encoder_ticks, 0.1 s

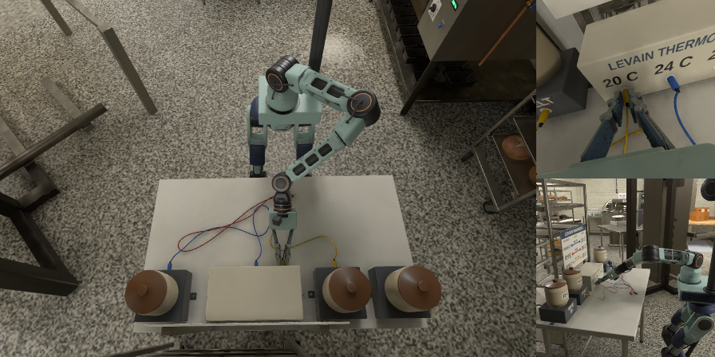R joints -49 73 -66 116 151 52 79, 688 -19 55, 83 -1 -56, -1 -100 0, 13. Torso joints 369. Base. Camera 883 -57 1092, -45 -1 -89, 1 100 -2
1493,2883,1294,3369,3767,2644,2942,13,369,0,0,2048

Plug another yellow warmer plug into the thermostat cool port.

1505,2885,1297,3342,3767,2633,2947,0,369,0,0,2048
